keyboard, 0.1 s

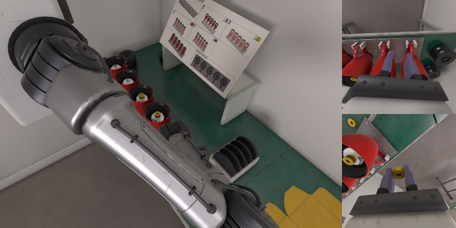R 10 684 338, 0 100 0, 9 0 -100, 25. L -409 692 814, 0 100 0, -39 0 92, 28. Base. Camera 1691, 0 78 63, 100 0 0

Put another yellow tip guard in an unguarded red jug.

R> a1 r4 w2 x25
